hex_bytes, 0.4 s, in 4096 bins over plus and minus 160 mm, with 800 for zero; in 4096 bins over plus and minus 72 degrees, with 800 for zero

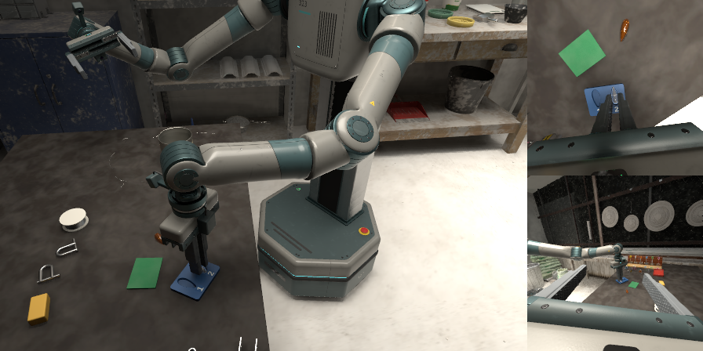R -401 330 910, 56 7 -82, -81 22 -54, 128. L -138 616 488, 0 100 -1, 41 1 91, 13. Camera 638, 0 61 79, 100 0 0

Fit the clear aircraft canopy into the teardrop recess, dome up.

8008008008008008000007FF7F8798800800800EED
